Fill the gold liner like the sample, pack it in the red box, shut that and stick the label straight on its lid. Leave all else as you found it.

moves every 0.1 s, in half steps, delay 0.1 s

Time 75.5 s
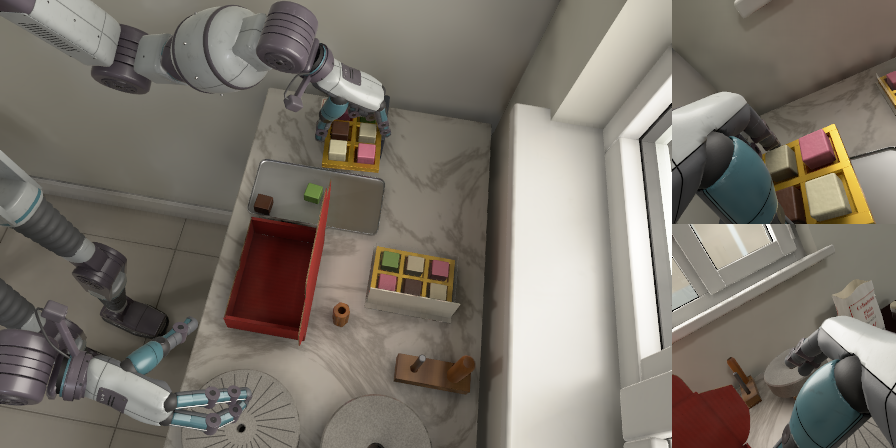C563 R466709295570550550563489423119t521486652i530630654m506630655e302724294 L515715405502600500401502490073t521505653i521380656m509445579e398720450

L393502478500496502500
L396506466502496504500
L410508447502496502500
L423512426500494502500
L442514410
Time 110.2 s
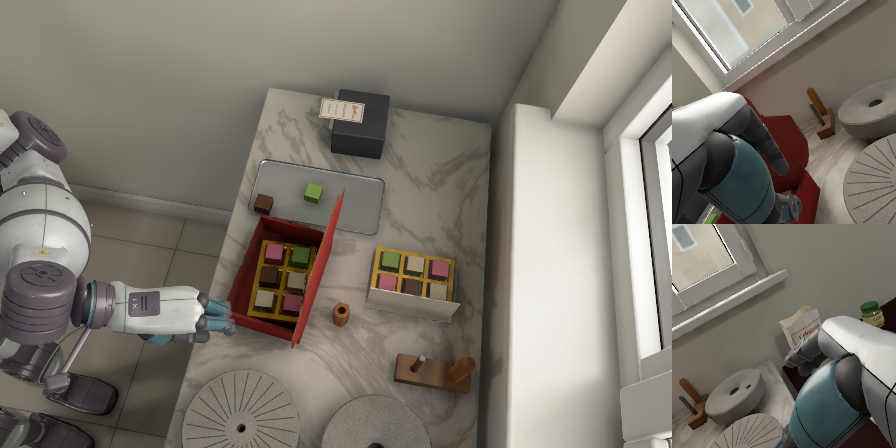C563 R443709246567550555568489427119t521486652i530630654m506630655e279724232 L463713305541591506410541486013t521465653i523419654m508446593e365721390

B499482503
B499486502
B499490502
B499494501
hold
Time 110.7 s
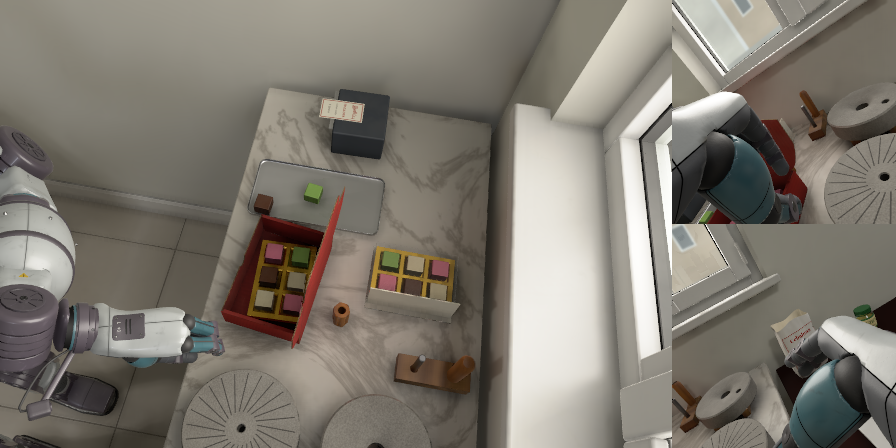C563 R440709239567550555568489428119t521486652i530630654m506630655e277724226 L460713299541591506410541485013t521465653i523419654m508446593e361721385

hold
hold
hold
hold
hold
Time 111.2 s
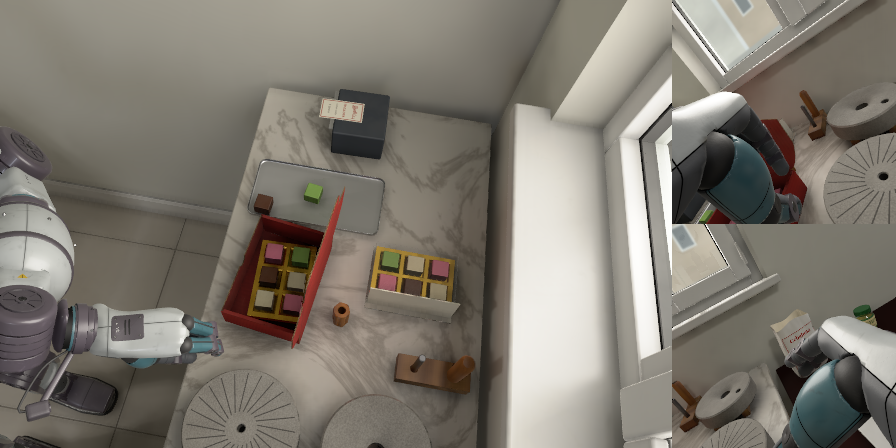C563 R440709240567550555568489428119t521486652i530630654m506630655e277724226 L460713299541591506410541485013t521465653i523419654m508446593e361721385

Rm500499500
Ri497500500m500482500
Ri494500500m500450485
Ri493500499m502434457
Ri495500499m503448443
